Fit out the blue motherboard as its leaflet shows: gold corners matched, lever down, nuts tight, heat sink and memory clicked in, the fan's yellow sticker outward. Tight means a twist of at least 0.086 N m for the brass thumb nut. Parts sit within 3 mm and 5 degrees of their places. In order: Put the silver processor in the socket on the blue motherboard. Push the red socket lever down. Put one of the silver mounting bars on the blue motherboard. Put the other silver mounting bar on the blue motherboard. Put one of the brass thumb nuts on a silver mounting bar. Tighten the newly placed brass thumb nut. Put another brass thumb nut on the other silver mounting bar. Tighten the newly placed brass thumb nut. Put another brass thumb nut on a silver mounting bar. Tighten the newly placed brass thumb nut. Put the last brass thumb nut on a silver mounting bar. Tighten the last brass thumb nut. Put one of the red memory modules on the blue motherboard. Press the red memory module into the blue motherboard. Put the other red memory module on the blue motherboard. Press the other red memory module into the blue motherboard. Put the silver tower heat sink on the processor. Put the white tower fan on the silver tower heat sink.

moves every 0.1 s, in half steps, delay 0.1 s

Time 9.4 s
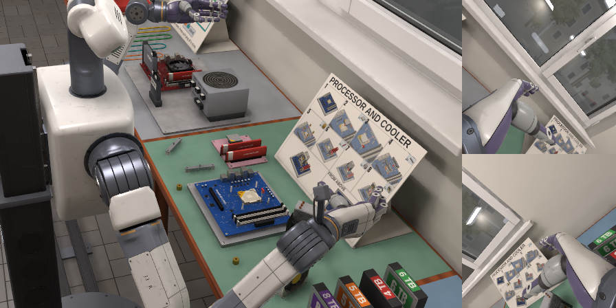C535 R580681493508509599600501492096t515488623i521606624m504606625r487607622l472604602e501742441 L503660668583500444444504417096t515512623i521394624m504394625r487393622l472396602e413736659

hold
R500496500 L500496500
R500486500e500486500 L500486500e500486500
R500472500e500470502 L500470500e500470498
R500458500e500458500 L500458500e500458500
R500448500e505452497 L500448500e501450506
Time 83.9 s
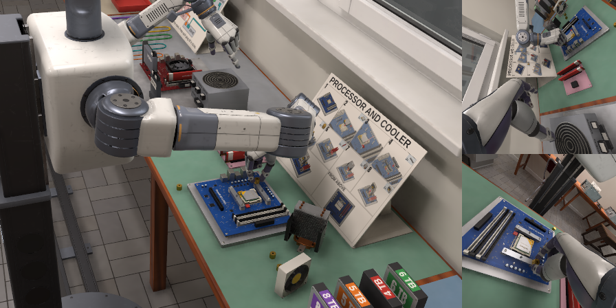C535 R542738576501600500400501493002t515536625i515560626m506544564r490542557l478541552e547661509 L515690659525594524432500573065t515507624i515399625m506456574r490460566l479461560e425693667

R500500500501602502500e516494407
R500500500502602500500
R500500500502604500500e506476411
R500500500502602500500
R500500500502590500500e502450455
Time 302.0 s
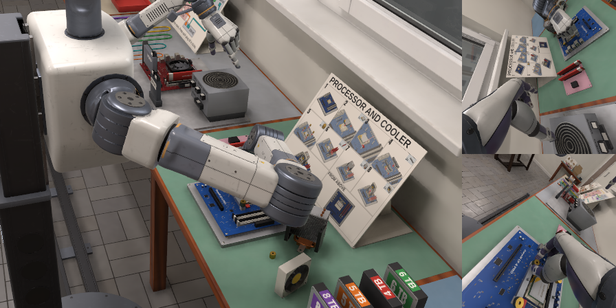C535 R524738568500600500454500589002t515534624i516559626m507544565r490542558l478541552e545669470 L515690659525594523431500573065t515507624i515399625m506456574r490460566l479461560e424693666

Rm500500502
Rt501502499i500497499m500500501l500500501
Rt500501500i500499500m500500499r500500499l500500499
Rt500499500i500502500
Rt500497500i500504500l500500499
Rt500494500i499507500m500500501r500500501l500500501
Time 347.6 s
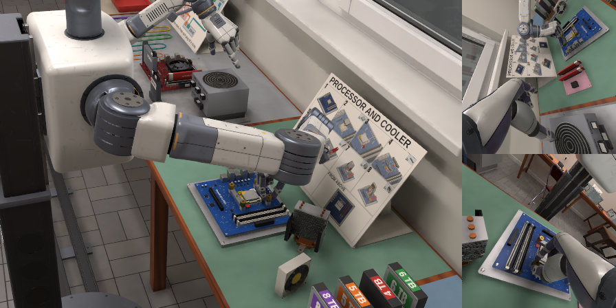C535 R549738558500600499400500502003t515534624i516558626m506545564r490542557l478542552e549666492 L515690659525594523431500573065t515507624i515399625m506456574r490460566l479461560e424693667

R502500500502606499500
R502500500502604499500
R502500499502604499500
R502500499502594500500
R502500500502576500500
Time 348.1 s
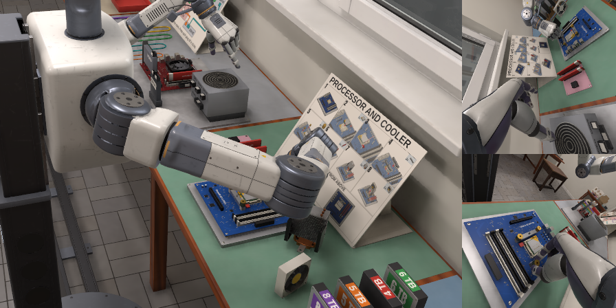C535 R549738558500600499439500579003t515534624i516558626m506545564r490542557l478542552e546665469 L515690659525594523431500573065t515507624i515399625m506456574r490460566l479461560e424693667

R502500500502552499500
R500500500502524499500
hold
R500500498500500500500
hold
Rt501504499i501495499
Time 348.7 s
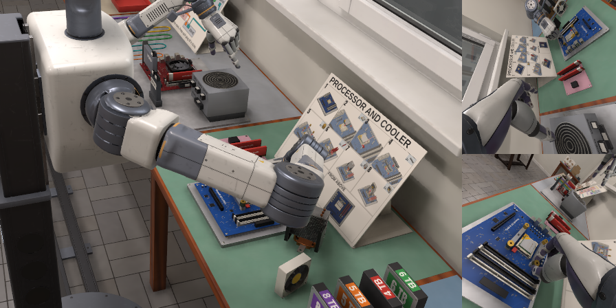C535 R549738558500600500453500588003t515533625i516558627m506545564r490542557l478542552e545664464 L515690659525594523431500573065t515507624i515399625m506456574r490460566l479461560e425693667

Rt501500500i500499500
Rt500498500i500502500
R500500500t500496500i499504499
Rt500492500i499509499m500500502r500500502l500500501
Rt500495500i499509499m500498504l500498504
Rt500499500i500504500m500499504r500497504l500499503
Rr500497504l501498505
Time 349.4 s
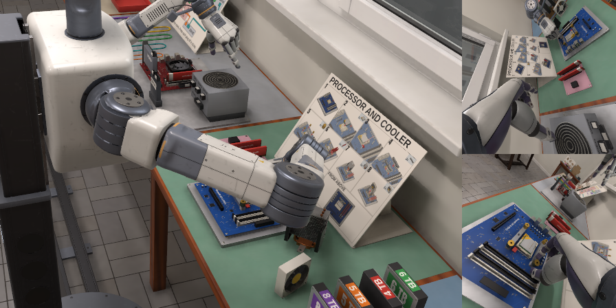C535 R549738558500600500453500588014t515526625i515567625m506543567r490542559l478540554e545664464 L515690659525594523431500573065t515507624i515399625m506456574r490460566l479461560e425693667

R500500500500486500500m500499504r500498504l501499504
R500500500500464500500l501499503
R502502500500436500500m500499503r500500502l500500502
R501500502498410500500m500500502r500500502
R500500502500394500500
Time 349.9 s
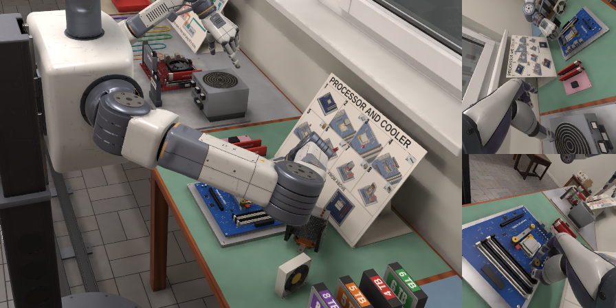C535 R549738558500600500420500560012t515528625i515567626m506542572r490539565l479539559e547666473 L515690659525594524431500573065t515507624i515399625m506456574r490460566l479461560e425693667

R500500502500390500500m500501502r500501501
R500500502500388500500
R500498502498390500500
R500498500498390500500m500501501
R500500500498388500500
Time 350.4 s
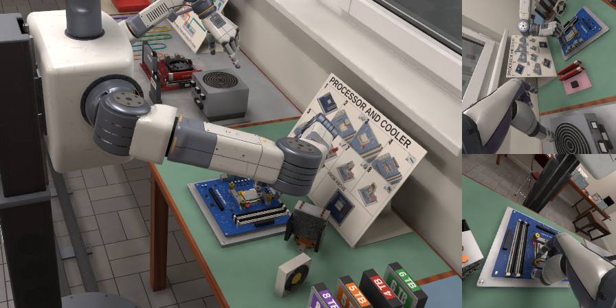C535 R549738559500600501403500476012t515528625i515567626m507543574r490540566l479539560e548666497 L515690659525594524431500573065t515507624i515399625m506456574r490460566l479461560e425693667

R500500500499388498500
R500498500499390498500e496458559
R500500500499388498500e497448555
R502500500499388498500
R500500500498390500500
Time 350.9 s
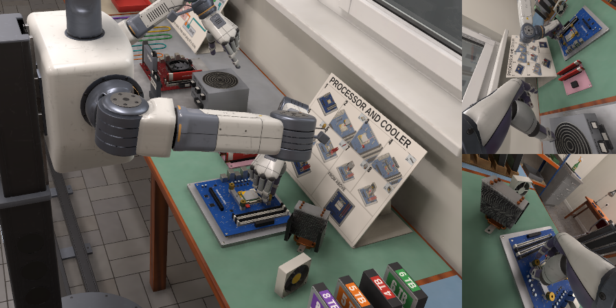C535 R549738558500600501469501405012t515528625i515566626m507543574r490540566l479539560e547657511 L515690659525594523431500573065t515507624i515399625m506456574r490460566l479461560e425693667

R500500498498390500500
R500500498500392500500
R500498500500392500500e507470479 Le500500498
R500500500500390500500
R500500500500390500500
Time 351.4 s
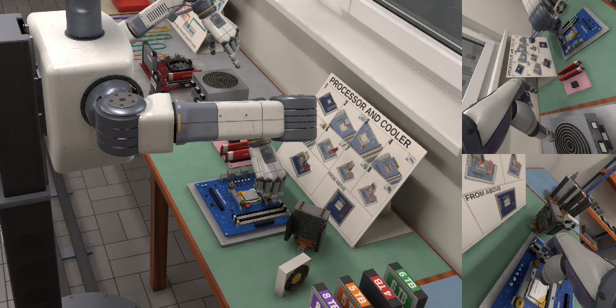C535 R549738558500600500563500423012t515528625i515566626m507543574r490540566l479539560e548649508 L515690659525594523431500573065t515507624i515399625m506456574r490460566l479461560e425693666

R500500500500390500500
R500500500500392498500
R500500500502390500500e505468427
R498500500501390502500e505500392
R498500500502402500500e501534373
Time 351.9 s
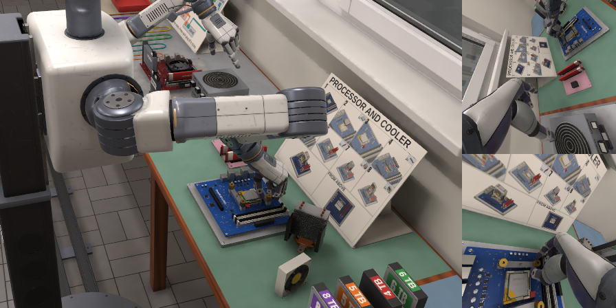C535 R549738559500600499599500512012t515528625i515566626m507543574r490540566l479539560e550641491 L515690660525594523431500573065t515507624i515399625m506456574r490460566l479461560e425693666

R502500499502422499500e494548386
R502500499502440499500e490540411
R502500499502456500500e488528438
R502502499500472500500
R502500499500488500500e496508483
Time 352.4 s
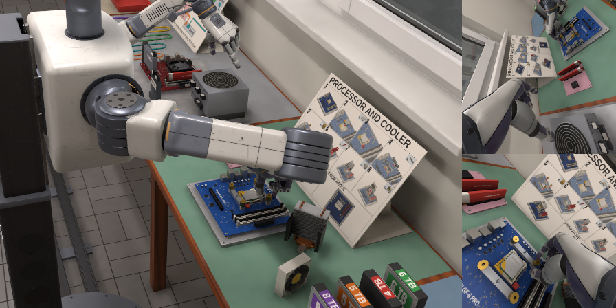C535 R549738558500600500575500566012t515528625i515566626m507543574r490540566l479539560e548649471 L515690659525594523431500573065t515507624i515399625m506456574r490460566l479461560e425693666

hold
hold
hold
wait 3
Rt500506500i500494500
hold
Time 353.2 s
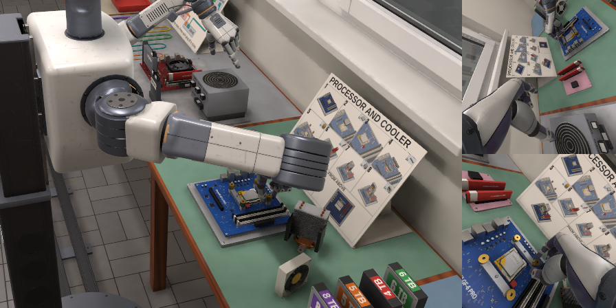C535 R549738558500600500573500568011t515529625i515565626m507543574r490540566l479539560e548650470 L515690659525594523431500573065t515507624i515399625m506456574r490460566l479461560e425693666

Rt500506500i501493500
Rt500505500i501493500
Rt500501499i500497499
Rt500505498i501494498m500500499l500500499
R500502500t500508497i501491496m500500497r500500497l501500497
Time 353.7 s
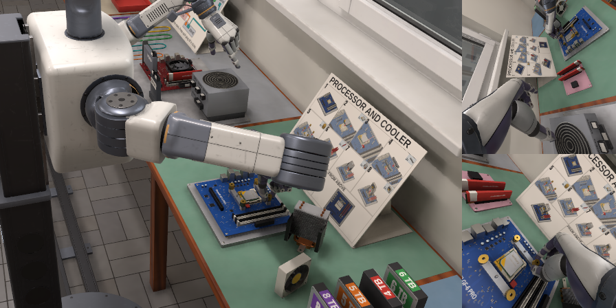C535 R549738558500600500573500568004t515533625i515560626m507544574r490540566l479539560e548650470 L515690659525594523431500573065t515507624i515399625m506456574r490460566l479461560e425693666

Ri501492497
R500500500500512500500i501492498m500500497r500500497
R500500500500534500500m500500497r500500497l500500498
R500500502500560500500m500500497l500500498
R500500500500586500500t501507498m500500497r500500497l500500498
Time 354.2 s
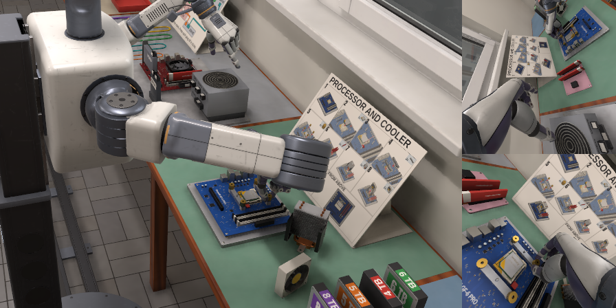C535 R549738558500600500583500555002t514534624i516559626m507544570r491540561l479539556e549653474 L515690659525594523431500573065t515507624i515399625m506456574r490460566l479461560e425693666

R500500500500600500500t502507498m500500497l500501498
R500500500500604500500
R500500500498604500500t503508498m500500497r499501498l500501498
R500500500498604500500e495528581
R498500500498604500500e496494585
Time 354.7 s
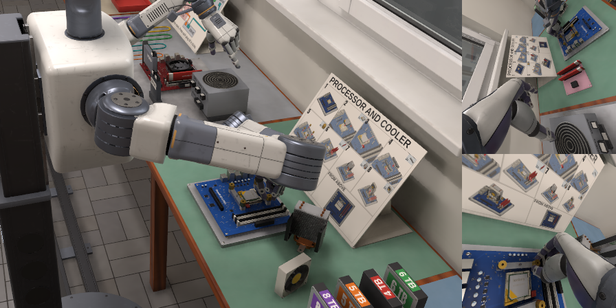C535 R549738558500600501595500469002t514534624i516559626m507544566r490541558l479540553e549664493 L515690659525594524431500573065t515507624i515399625m506456574r490460566l479461560e425693666

R498500501498604500500t502507498m500501499r500502499l500501500e496464585
R500500502498604501500e494444585
R500500500500604500500e493450566
R500498500500606500500
R500500500500604500500
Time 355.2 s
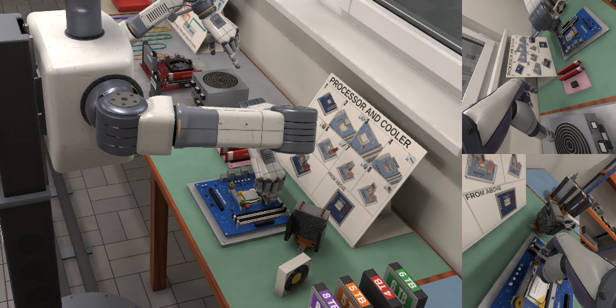C535 R549738558501600500529500404003t515534624i516559626m507545564r490543557l478541552e547656511 L515690659525594523431500573065t515507624i515399625m506456574r490460566l479461560e425693666

R500500500501602502500
R500500500502604500500e501514494
R500500500500604500500e503500486
R500500500500602500500
R500500500502604500500t503508498
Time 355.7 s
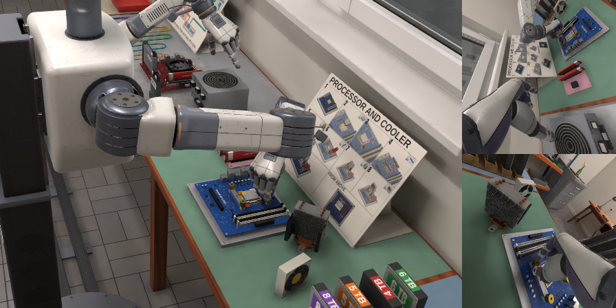C535 R549738558501600500432500426003t515534624i516559626m507545564r490543557l478541552e548660507 L515690660525594523431500573065t515507624i515399625m506456574r490460566l479461560e425693666

R500500500502604500500
R502500500500604500500
R500500500500604500500
R500500498502604500500
R500500498502602500500
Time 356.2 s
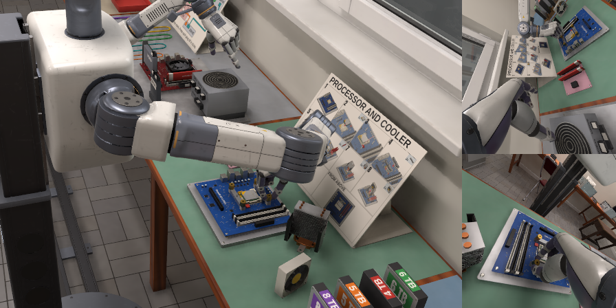C535 R549738558500600500401500511003t516534624i516559626m507545564r490543557l478541552e549663488 L515690659525594523431500573065t515507624i515399625m506456574r490460566l479461560e425693666

R500500498500606500500
R500500500500604498500
R498500500502594499500
R499500498502576499500
R498500500502548500500
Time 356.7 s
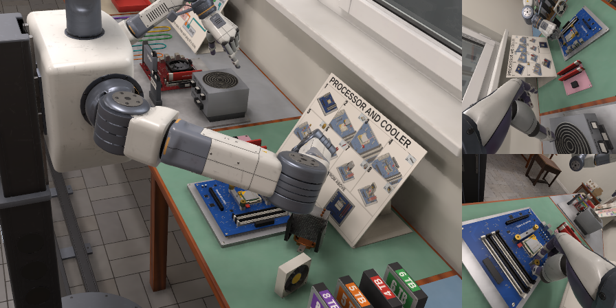C535 R549738558500600500445500583003t515534624i516559626m507545564r490543557l478541552e546661467 L515690659525594523431500573065t515507624i515399625m506456574r490460566l479461560e425693666

R498500500502522500500
hold
hold
Rt502506499i501495498
Rt500502500i500498500
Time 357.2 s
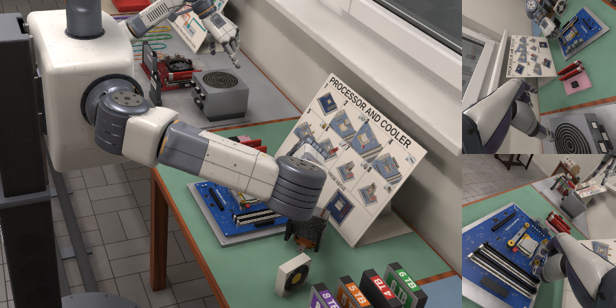C535 R549738558500600501453499588004t515533625i516559626m507545564r490543557l478541552e546660465 L515690659525594523431500573065t515507624i515399625m506456574r490460566l479461560e425693666

Rt500499500i500501500
Rt500497500i499503500
R500500500t501495499i500505499
Rt501494499i500507499m500500502r500500502l500499502
Rt500497500i499505500m500497505r500497504l501498505
Rm500499504r500497504
R500500500500496500500r500499503l500500503
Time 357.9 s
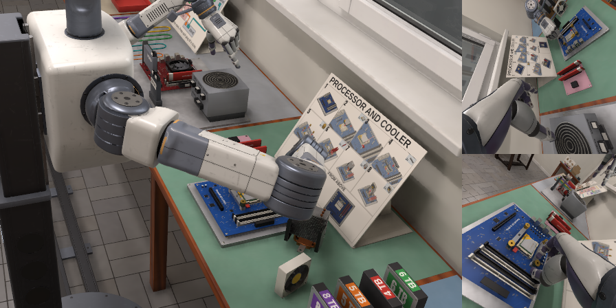C535 R549738558500600500453499588013t515527624i515567625m507543568r490541560l479540556e546660465 L515690659525594523431500573065t515507624i515399625m506456574r490460566l479461560e425693666

R500500500498476500500i500499500m499500502r500500502l500500502
R502500500499450498500m499500502r500500502l500500502
R502500500500422500500m500500502r500500502
R500500500500400500500m500500502r500500502
R498500501500390502500m500500502r500500502
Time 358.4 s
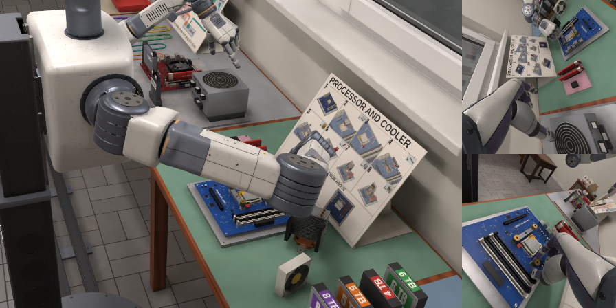C535 R549738558501600500415500553012t515528624i515567626m506543571r490540564l478540559e548664476 L515690659525594524431500573065t515507624i515399625m506456574r490460566l479461560e425693666

R500500502500390500500m500500502r500500502
R500500500498388500500m500500502
R500500500498388500500m500500502
R500500500498390500500
R500500500499388498500m500501501e494480577
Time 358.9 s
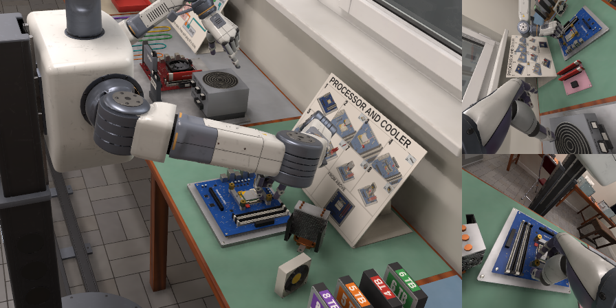C535 R549738558500600501406500466012t515528624i515566626m506543573r490540566l478540559e548664500 L515690659525594524431500573065t515507624i515399625m506456574r490460566l479461560e425693666

R502500500499388498500m500501501
R502500500499388498500
R500500498499390498500
R500500498499390498500
R500500500498388500500
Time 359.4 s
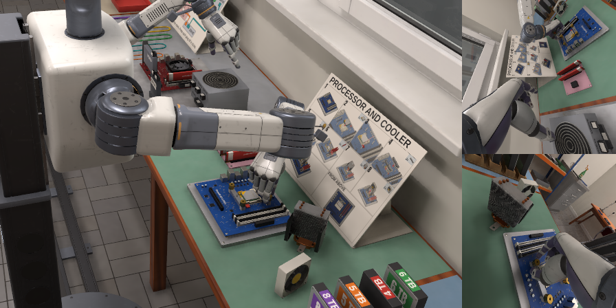C535 R549738558500600501478501403012t515528624i515566626m507544574r490540566l478540559e547657511 L515690659525594523431500573065t515507624i515399625m506456574r490460566l479461560e425693666

R500500500498388500500
R500500500500390500500e505452495
R500498500500392500500
R500498500500392500500
R500500500500392500500
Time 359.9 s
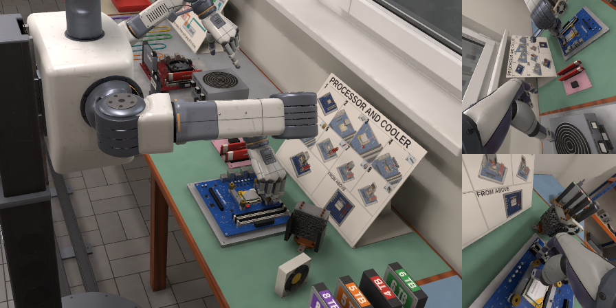C535 R549738558500600500571500429012t515528624i515566626m507544574r490540566l478540559e548646508 L515690659525594523431500573065t515507624i515399625m506456574r490460566l479461560e425693667

R500502498500390500500
R498500500500392500500e509478426
R498500500502390500500e510496397
R500500498502392500500e503528373
R500500498502410500500e496544378
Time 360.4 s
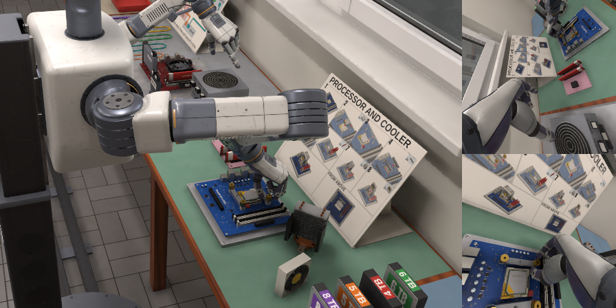C535 R549738558500600499598501522012t515528624i515566626m507544574r490540566l478540559e550643487 L515690660525594523431500573065t515507624i515399625m506456574r490460566l479461560e425693666

R502500499502430500500e491546397
R504500501502450499500e489534425
R504502501502464499500e490526448
R504502501502480500500
hold
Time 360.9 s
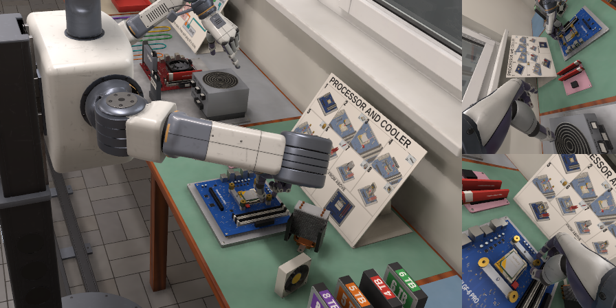C535 R549738558501600500573500568012t515528624i515566626m507544574r490540566l478540559e548650470 L515690659525594523431500573065t515507624i515399625m506456574r490460566l479461560e425693666

hold
hold
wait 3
Rt500505500i501494500
hold
Rt500505500i501494500
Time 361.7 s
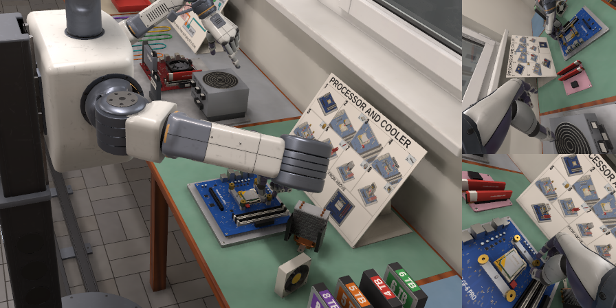C535 R549738558500600500573500568007t515531624i516562626m507544574r490540566l478540559e548650470 L515690659525594523431500573065t515507624i515399625m506456574r490460566l479461560e425693666

Rt500505500i500494500
Rt500500499i500494500
Rt500503499i500496499
R500500500t500507498i501493497m500500498r500500498l500500499
Rt501509498m500500497r500500497l501500497
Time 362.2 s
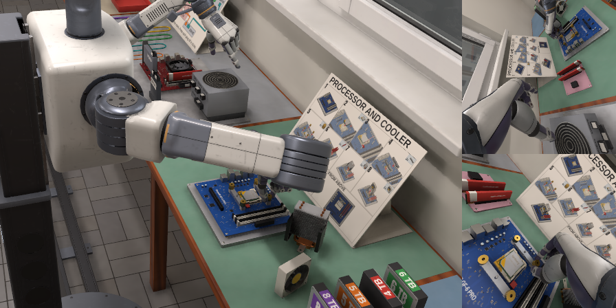C535 R549738558500600500573500568004t515532624i516559626m507544574r490540566l478540559e548650470 L515690659525594523431500573065t515507624i515399625m506456574r490460566l479461560e425693666

R498500500500512500500t501509498i502492497m500500497
R498500500500534500500m500500497r500500497
R500500500500562500500m500500497r500500497l500500498
R500500500500586500500m500500497l500500498
R500500502500600500500m500500497r500500497l500500498
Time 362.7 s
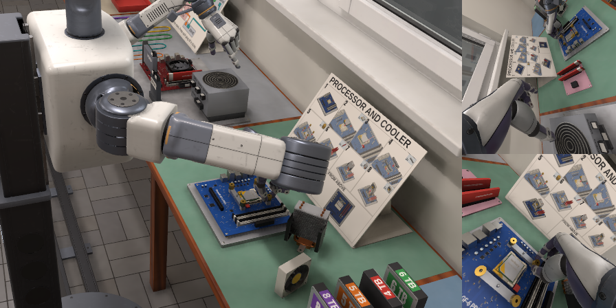C535 R549738558500600501591500542003t514534624i517559626m507544569r490540561l479540555e549656477 L515690659525594523431500573065t515507624i515399625m506456574r490460566l479461560e425693666

R500500502498604500500e504540587
R500500500498606500500i500492498m500500497r500501498l500501498
R500500500498606500500e497522583
R498500500498604500500e498484588
R498500501498604500500t504507498r499501499l500501499e497452590
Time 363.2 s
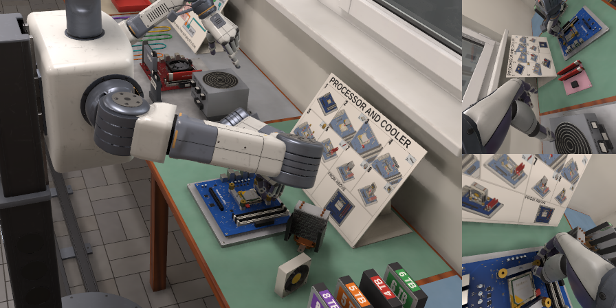C535 R549739558500600501588500452002t514534624i516558626m507544565r490541559l479541553e549662498 L515690659525594524431500573065t515507624i515399625m506456574r490460566l479461560e425693666

R498500501500606500500e493450581
R500500500500606502500e492464560
R500498500500606502500 Le496496501
R501498502500606502500
R500500502500604500500
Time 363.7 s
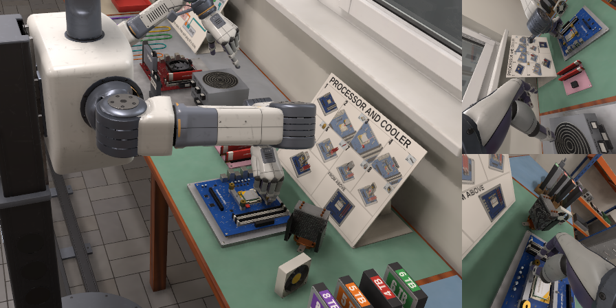C535 R549738558500600500511500401002t515534624i516559626m507544565r490541558l478542552e547657511 L515690660525594523431500573065t515507624i515399625m506456574r490460566l479461560e425692667

R500500500500604500500e500522490
R500500500500602500500e504504484
R500500500500604500500
R500500500502604500500
R500500500502602500500t500507498r500501499
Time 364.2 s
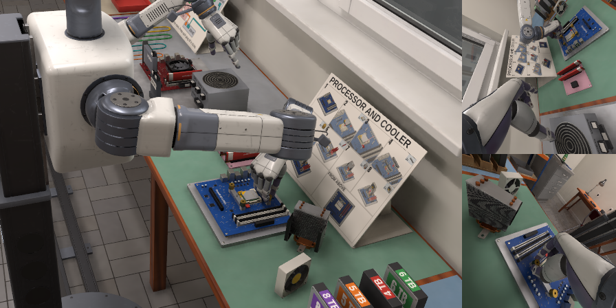C535 R549738558500600500419500441002t516534624i516559626m507544565r490541558l478542552e548661504 L515690659525594523431500573065t515507624i515399625m506456574r490460566l479461560e424693667

R502500500502602500500
R500500500500604500500
R500500500500604500500
R500500500500604500500
R500500500502604500500
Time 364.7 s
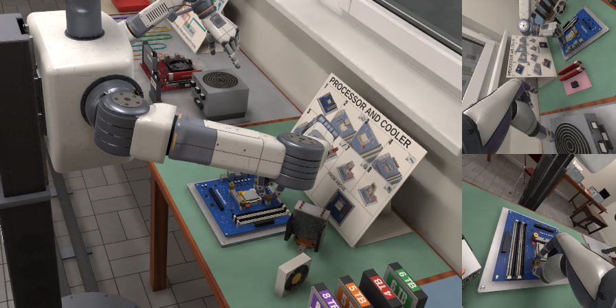C535 R549739558500600499402500521002t515534624i516559626m507544565r490542557l478542552e549664483 L515690659525594523431500573065t515507624i515399625m506456574r490460566l479461560e424693667

R500500500502604499500
R500500500502594500500
R500500500502578500500
R502500500502550500500
hold
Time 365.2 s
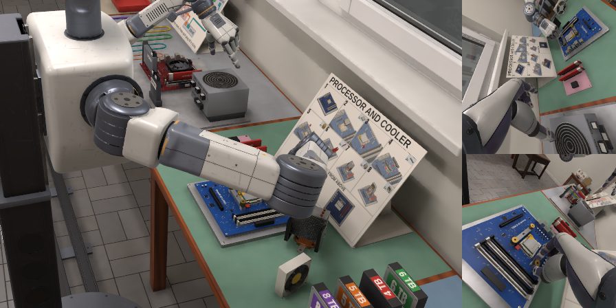C535 R549738558500600500448500586002t514534624i516558626m507544565r490542557l478542552e546661465 L515690659525594523431500573065t515507624i515399625m506456574r490460566l479461560e424693667

R500500500500506500500
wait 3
Rt501504499i500496498
Rt500499500i500499500
Rt500498500i500502500
Rt500496500i499504500
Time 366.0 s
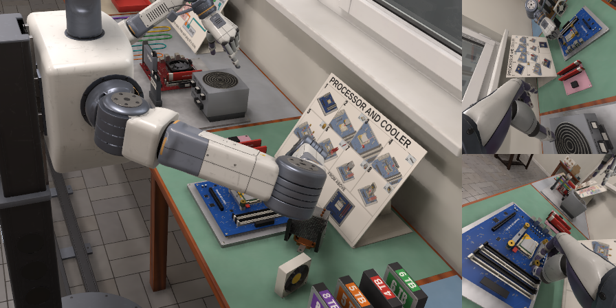C535 R549738558500600500453500588005t514532624i516559626m507544565r490542557l478542552e546660465 L515690659525594523431500573065t515507624i515399625m506456574r490460566l479461560e424693667

Rt500494500i499508499m500500502r500500502l500500502
Rt500496500m500499505l501498503
Rt501498500i500504500m500500504r500498506l500499502
Rm500501504r500499504l501498503
R500500500500486500500i500499500m499501503r500500504l501498503
